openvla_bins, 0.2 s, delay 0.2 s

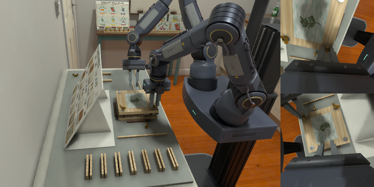R -32 -46 1101, -1 100 2, -100 -1 -1, 20. L 64 45 1001, -7 84 53, 94 -12 31, 18. Base. Camera 656, 7 -84 -53

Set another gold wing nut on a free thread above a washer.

124 110 144 142 177 145 46 127 125 124 128 129 128 42 128 128 128
